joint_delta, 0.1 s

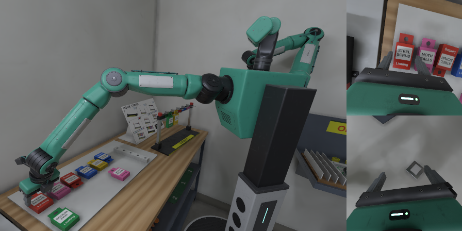R joints 155 34 -121 138 -69 114 -94, 362 -284 552, 25 -78 -57, 25 63 -74, 110. L joints -45 95 -71 58 74 40 -94, 17 949 55, 24 30 -92, 78 -62 0, 65. Torso joints 794. Base. Camera -608 605 608, 91 -27 -31, -25 -96 9

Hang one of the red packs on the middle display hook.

L500498501496496501501500 B500500500
